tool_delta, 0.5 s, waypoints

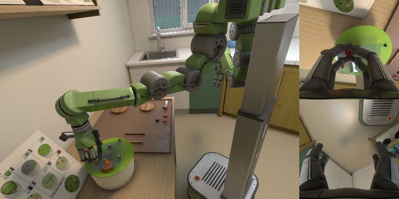R 536 612 1251, 0 100 0, -71 0 -70, 126, tips 18 -74 147, 18 74 147, -18 74 147, -18 -74 147. L -277 486 437, 1 100 0, -3 0 100, 0, tips 19 2 144, 18 -4 145, -18 -1 144, -18 6 146. Base. Camera 647, -6 49 87, 99 12 0

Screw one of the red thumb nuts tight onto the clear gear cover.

R500499500500500500500i500500500m500500500r500500500 L501500499499501510516t499514502i500488501m500485502r500510500 B500500500
